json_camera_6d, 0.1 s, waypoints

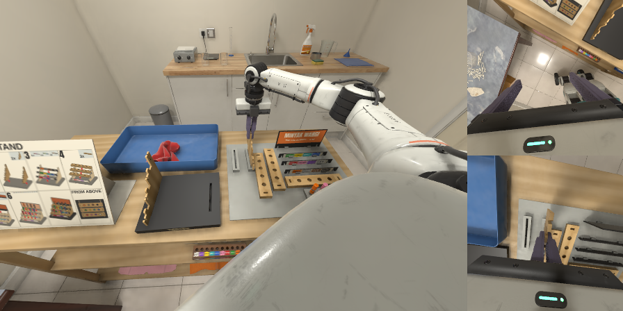R 74 -91 700, 0 70 71, 100 -4 5, 6. L -450 190 144, 0 71 71, 80 -43 43, 128. Base. Head -37 45. Camera 560, 0 -71 -71
{"right": {"position": [0.074, -0.091, 0.700], "rotation": [-0.065, -0.711, 0.701, 0.998, -0.045, 0.047], "gripper": 0.006}, "left": {"position": [-0.450, 0.190, 0.144], "rotation": [-0.603, -0.564, 0.564, 0.797, -0.427, 0.426], "gripper": 0.128}, "base": [0.000, 0.000, 0.000], "head": [-0.647, 0.786]}

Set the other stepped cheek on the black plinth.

{"right": {"position": [0.070, -0.097, 0.686], "rotation": [-0.065, -0.705, 0.706, 0.998, -0.045, 0.048], "gripper": 0.000}, "left": {"position": [-0.450, 0.190, 0.144], "rotation": [-0.603, -0.564, 0.564, 0.797, -0.428, 0.426], "gripper": 0.128}, "base": [0.000, 0.000, 0.000], "head": [-0.639, 0.787]}
